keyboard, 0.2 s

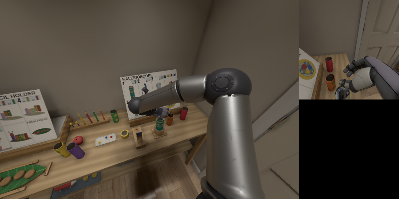R 74 405 397, 18 73 66, 95 4 -31, 16, tips 12 25 105, 20 53 106, 5 54 105, -9 34 55. Base. Head -19 39. Camera 638, 0 63 77, 100 0 0

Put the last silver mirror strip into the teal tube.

> a22 f8 s12 k1 e7 z2
